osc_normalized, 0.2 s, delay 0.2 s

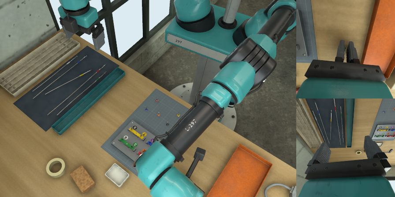R 592 -296 1104, 0 0 -100, 0 100 0, 94. L 774 148 884, -41 9 -91, 23 97 -1, 10. Camera 1000 149 1630, -49 -27 -83, -49 87 0

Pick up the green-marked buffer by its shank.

[0.000, 0.000, 0.000, 0.000, 0.000, 0.000, -1.00, 0.000, 0.000, 0.000, 0.000, 0.000, 0.000, 0.99]
